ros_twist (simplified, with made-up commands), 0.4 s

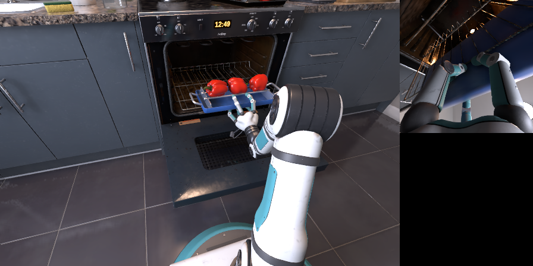R 673 -221 561, 96 -4 27, -27 1 96, 66, tips 0 -12 146, 29 -10 146, 33 45 151, -32 44 152, -29 -10 146. Base. Head -16 41. Camera 22 162 1018, 72 -21 -66, -28 -96 0

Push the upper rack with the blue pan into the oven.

twist: {linear: {x: -0.081, y: -0.005, z: -0.012}, angular: {x: 0.00, y: 0.40, z: 0.02}}
gripper: {position: 0.067}
thumb: {thumb_x: 0.000, thumb_y: 0.012, thumb_z: 0.001}
index: {index_x: -0.003, index_y: -0.001, index_z: 0.001}
middle: {middle_x: 0.001, middle_y: 0.002, middle_z: -0.004}
ring: {ring_x: -0.004, ring_y: 0.007, ring_z: -0.005}
little: {little_x: 0.003, little_y: -0.001, little_z: 0.001}
cmd_vel: {linear: {x: 0.000, y: 0.000}, angular: {z: 0.000}}
head: {pan: 0.00, tilt: 0.00}
